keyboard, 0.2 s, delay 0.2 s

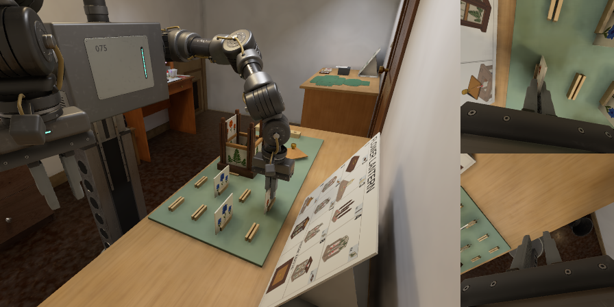R -250 226 305, 0 100 0, -69 0 -73, 22. L 117 456 613, 0 100 0, -88 0 48, 3. Base. Camera 1312, 0 46 89, 100 1 0

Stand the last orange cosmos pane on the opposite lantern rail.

L> r15 x3
